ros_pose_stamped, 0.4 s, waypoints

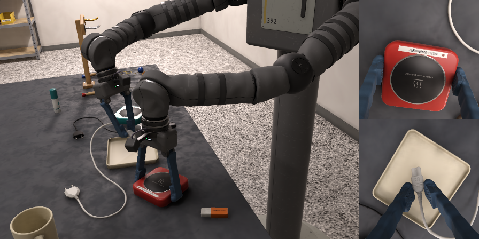R 601 -212 72, -3 29 -96, 99 11 0, 17. L 677 10 22, 8 1 -100, 12 -99 0, 110. Camera 1120 596 565, -60 -66 -44, -72 69 -6
right_pose: {position: {x: 0.6014, y: -0.2116, z: 0.0717}, orientation: {x: -0.660, y: -0.736, z: -0.100, w: 0.111}}
right_gripper: {position: 0.0167}
left_pose: {position: {x: 0.6768, y: 0.0095, z: 0.0220}, orientation: {x: -0.997, y: -0.059, z: -0.041, w: 0.003}}
left_gripper: {position: 0.1098}

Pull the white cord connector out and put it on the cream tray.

right_pose: {position: {x: 0.6022, y: -0.2126, z: 0.0722}, orientation: {x: -0.658, y: -0.739, z: -0.097, w: 0.111}}
right_gripper: {position: 0.0005}
left_pose: {position: {x: 0.6768, y: 0.0091, z: 0.0191}, orientation: {x: -0.997, y: -0.065, z: -0.044, w: 0.002}}
left_gripper: {position: 0.1239}
